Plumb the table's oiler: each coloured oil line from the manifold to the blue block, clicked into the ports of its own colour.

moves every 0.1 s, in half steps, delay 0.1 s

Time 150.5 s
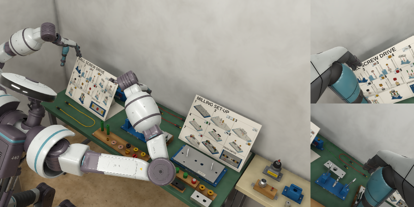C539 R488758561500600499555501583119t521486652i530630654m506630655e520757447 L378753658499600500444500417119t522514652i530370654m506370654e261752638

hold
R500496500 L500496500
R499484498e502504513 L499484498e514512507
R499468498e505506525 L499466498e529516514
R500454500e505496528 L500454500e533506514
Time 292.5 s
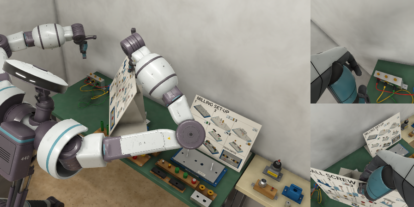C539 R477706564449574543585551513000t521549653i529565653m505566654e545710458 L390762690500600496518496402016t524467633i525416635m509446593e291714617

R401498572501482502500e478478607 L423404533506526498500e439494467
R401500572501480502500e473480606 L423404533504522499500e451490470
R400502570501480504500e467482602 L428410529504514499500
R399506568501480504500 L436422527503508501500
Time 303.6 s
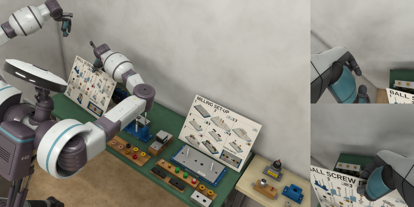C539 R412778666441580508559536572000t522548653i530568654m502566654e496737548 L365731700500600500497500400016t524467633i525416635m509446593e275711607

Rt500501499i500501499m500501499
Rt500500499m500501499
Rt500496500i500505500m500505500
R502498499t500491500i500510500m500511500
R509490499t499489501i500512501m502512501
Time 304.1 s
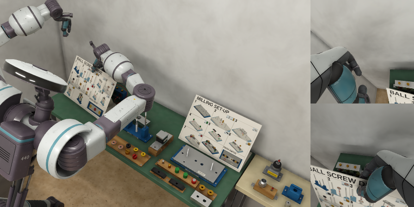C539 R412778666441580508559536572003t522546652i530571654m502568653e496737548 L365731700500600500497500400016t524467633i525416635m509446593e275711607

R522476500t499489501i500511501m502512501
R542450498t499489501i500510501m502511501
R559430491499500498500t500490500i500509500m502510500
R565424475498502494500
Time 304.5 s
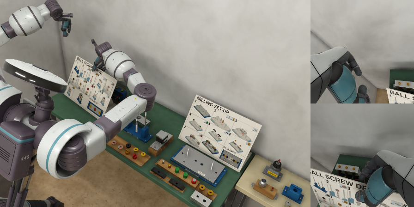C539 R416773666441580508559536572032t521533653i530585655m504584654e498734547 L365731700500600500497500400016t524467633i525416635m509446593e275711607

R559432455497504485500i500502500m501503500
R550444428494508470500
R541454407489510459500
R535466399489508462500
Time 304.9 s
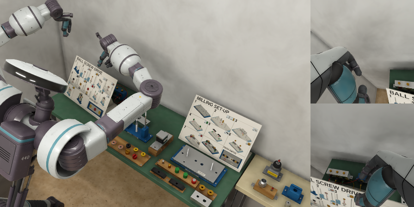C539 R429759658450586508565531569044t521526653i530591655m505590654e505723540 L365731700500600500497500400016t524467633i525416635m509446593e275711607

R531474404492506474500
R527486426495502486500
R519492453
R510500479
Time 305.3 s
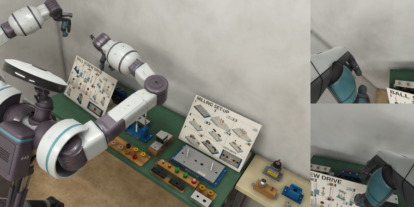C539 R437753639468594507573520565044t521526653i530590655m505590654e512712532 L365731700500600500497500400016t524467633i525416635m509446593e275711607

hold
hold
hold
hold
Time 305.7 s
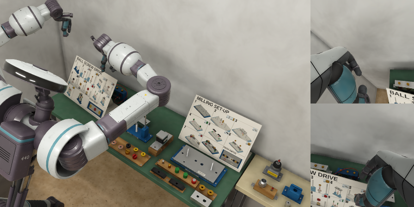C539 R438753636468595506573520565044t521526653i530590655m505590654e513712530 L365731700500600500497500400016t524467633i525416635m509446593e275711608

hold
hold
hold
hold
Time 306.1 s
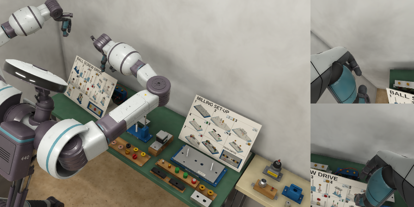C539 R438753636468595506573520565044t521526653i530590655m505590654e513712530 L365731700500600500497500400016t524467633i525416635m509446593e275711607

hold
hold
hold
hold
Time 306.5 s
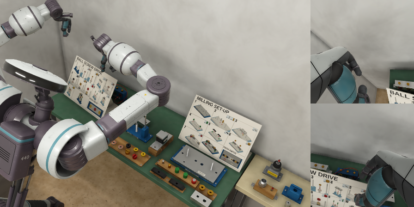C539 R438753636468595506573520565044t521526653i530590655m505590654e513712530 L365731700500600500497500400016t524467633i525416635m509446593e275711607

hold
hold
hold
hold
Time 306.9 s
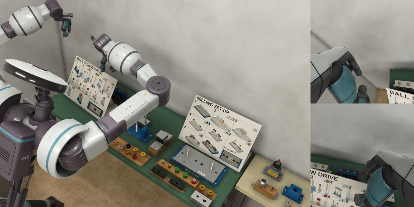C539 R438753636468595506573520565044t521526653i530590655m505590654e513712530 L365731700500600500497500400016t524467633i525416635m509446593e275711607

done
